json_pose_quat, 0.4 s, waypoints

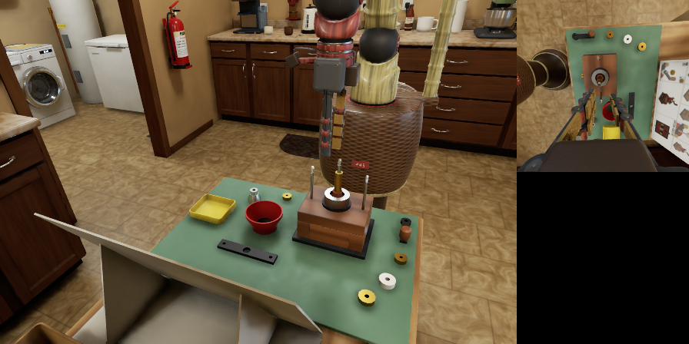R 635 -37 1090, 0 0 -100, 100 -5 0, 30. Camera 1267 78 1399, -79 -35 -51, -38 93 -5
{"arm": {"position": [0.635, -0.037, 1.090], "rotation": [0.002, 0.725, 0.689, 0.000], "gripper": 0.030}}

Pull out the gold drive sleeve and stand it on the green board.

{"arm": {"position": [0.629, -0.008, 1.083], "rotation": [-0.002, 0.724, 0.690, -0.001]}}
